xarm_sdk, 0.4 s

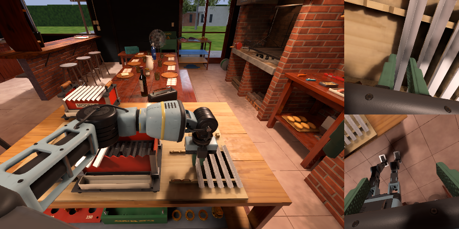R 350 -253 333, 0 0 -100, 0 -100 0, 110. L 487 34 40, 0 0 -100, 30 -95 0, 19. Base. Head 17 34. Camera 105 26 525, 79 24 -57, 29 -96 0
right.set_servo_cartesian([350.4, -253.3, 333.4, -180.0, -0.2, 0.0])
right.set_gripper_position(850)
left.set_servo_cartesian([487.4, 33.9, 39.8, -179.8, 0.0, 17.5])
left.set_gripper_position(147)
base.move(0.0, 0.0, 0.0)
head.move(16.9, 34.4)

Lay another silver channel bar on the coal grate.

right.set_servo_cartesian([350.0, -253.4, 334.1, -180.0, -0.2, 0.0])
left.set_servo_cartesian([484.6, 44.9, 112.3, -180.0, 0.0, 17.6])
left.set_gripper_position(1)
base.move(0.1, 0.0, 0.0)
